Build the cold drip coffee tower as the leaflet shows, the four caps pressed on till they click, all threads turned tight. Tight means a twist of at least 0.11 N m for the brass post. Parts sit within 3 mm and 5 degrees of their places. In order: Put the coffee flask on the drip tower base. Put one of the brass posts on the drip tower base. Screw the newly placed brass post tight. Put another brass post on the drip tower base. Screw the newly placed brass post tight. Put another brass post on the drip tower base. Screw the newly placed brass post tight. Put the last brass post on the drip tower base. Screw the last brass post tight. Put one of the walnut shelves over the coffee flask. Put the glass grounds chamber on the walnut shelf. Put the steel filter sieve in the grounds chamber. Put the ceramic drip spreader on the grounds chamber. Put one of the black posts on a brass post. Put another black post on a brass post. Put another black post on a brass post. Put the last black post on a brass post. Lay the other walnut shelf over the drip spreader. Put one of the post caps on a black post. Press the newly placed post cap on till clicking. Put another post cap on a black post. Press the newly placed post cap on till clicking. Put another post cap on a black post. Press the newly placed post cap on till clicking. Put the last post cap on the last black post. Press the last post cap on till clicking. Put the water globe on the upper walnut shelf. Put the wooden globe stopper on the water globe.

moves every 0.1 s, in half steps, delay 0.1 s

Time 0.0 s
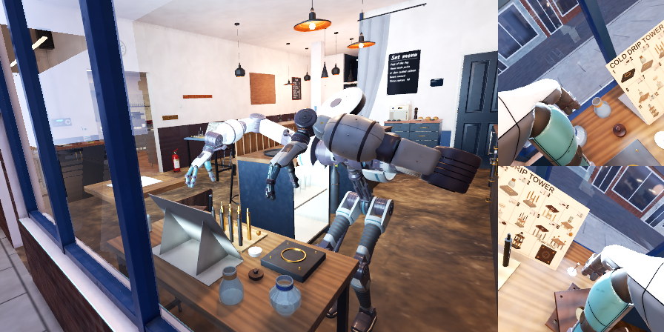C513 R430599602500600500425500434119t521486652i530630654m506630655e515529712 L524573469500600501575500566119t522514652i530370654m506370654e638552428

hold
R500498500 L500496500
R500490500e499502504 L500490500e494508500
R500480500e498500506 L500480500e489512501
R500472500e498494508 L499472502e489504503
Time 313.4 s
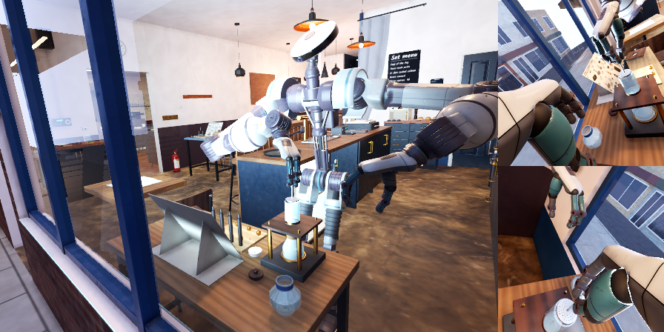C513 R535572484500600496505496400000t522547653i534569655m508566653e452550589 L577573424474596505594526480068t521486653i534398655m509398654e706506474

R498506499
R498506499t501504499i499496499m501500500
R500508500
hold
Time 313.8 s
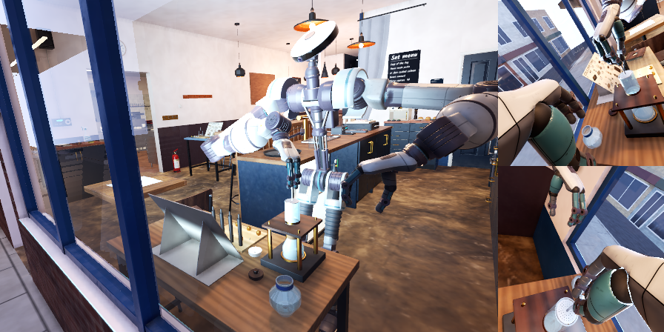C513 R535573484500600495505495400000t522548653i534569655m509566654e453551590 L577572424474596505594526480068t521486653i534398655m509398654e706506474

Rm500499500
hold
hold
R500514500
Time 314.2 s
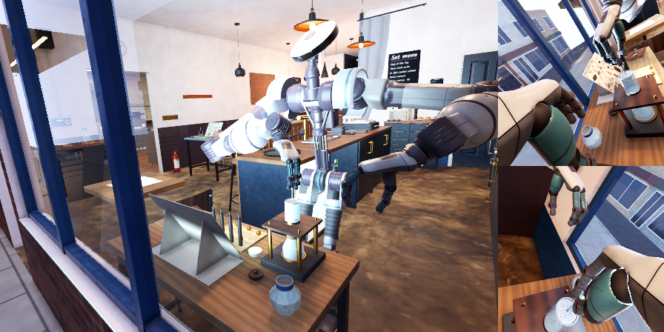C513 R535574484500600495505495400000t522547653i534569655m509566654e453552590 L577572424474596505594526480068t521486653i534398655m509398654e706506474

R500528500
R499536502
R500534500i499496498
R500532500e501510511
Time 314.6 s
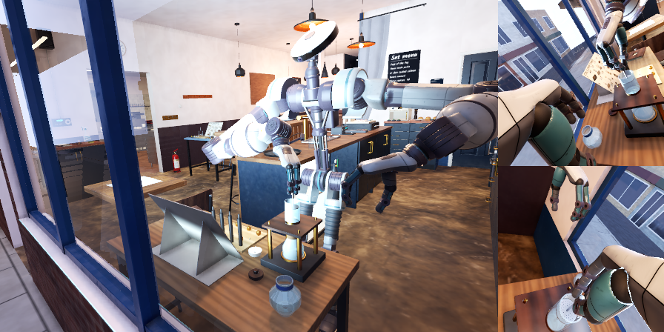C513 R535580484500600496505496400000t522547653i534569655m509566654e453554592 L577573424474596505594526480068t521486653i534398655m509398654e706506474

R500532500t501505498
R500530500
R502528501t500504499i499497499
R500516500t500501500i500499500
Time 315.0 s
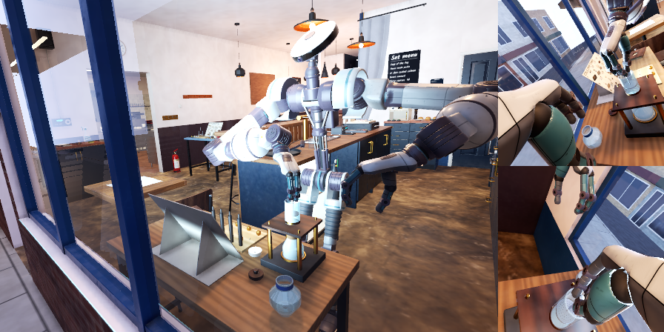C513 R535586484500600496505496400000t522547653i534569654m509566654e454557594 L577573424474596505594526480068t521486653i534398655m509398654e706506474

R500504500t500500501i500501500m500501500
Rt500499500
Rt500499500i500501500m500502500
Rt500498500i500501500
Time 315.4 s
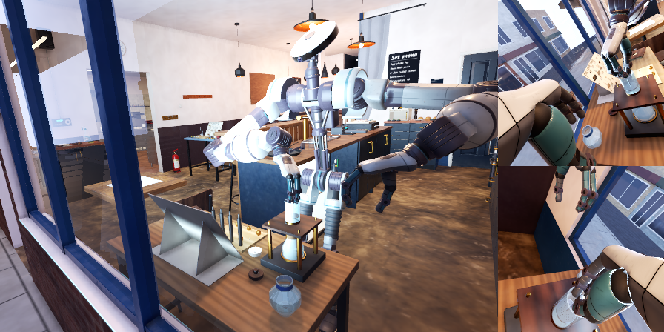C513 R535588484500600495505495400001t522547653i534571655m509567654e455558595 L577572424474596505594526480068t521486653i534398655m509398654e706506474

Rt500496500i500503500m500504500
Rt500494500i500504500m500505500
Rt500494500i500505500
Rt500494500m500503500
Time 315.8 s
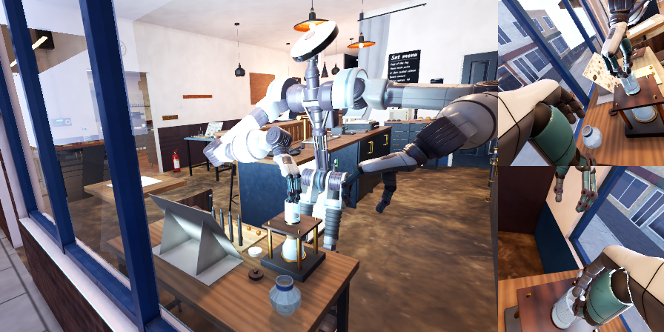C513 R535588484500600495505495400005t522545652i533572654m509571654e455558595 L577573424474596505594526480068t521486653i534398655m509398654e706506474

Rt500493501i500505501m500502501
Ri500505501
Rt499494501m500503501
Rt499499501i501502501m500501500
R500498500t500502500i501500501m500499500
Rt500502500
